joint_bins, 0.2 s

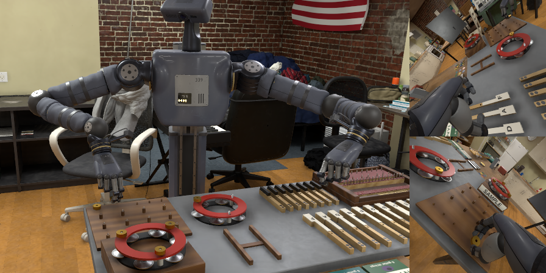R joints 20 73 -42 129 47 -51 30, 425 -255 45, 1 0 -100, 90 44 1, 18, tips 14 30 124, 24 63 125, 6 63 126, -10 42 57, -22 42 51. L joints 55 63 -46 79 102 -75 -53, 559 385 132, 0 0 -100, -50 87 0, 31, tips 16 -15 107, 16 -79 108, 6 -44 74, -9 -40 66, -21 -39 59. Torso joints 673. Base. Camera 1655 -98 584, -96 9 -27, 9 100 3

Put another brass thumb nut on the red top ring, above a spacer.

141 123 132 135 135 109 131 9 128 128 128 128 128 128 128 128 128 128 128 128 128 128 128 128 128 128 128 128 128 128 81 128 128 128 128 128 128 128 128 128 128 128 128 128 128 128 128 128 128 128
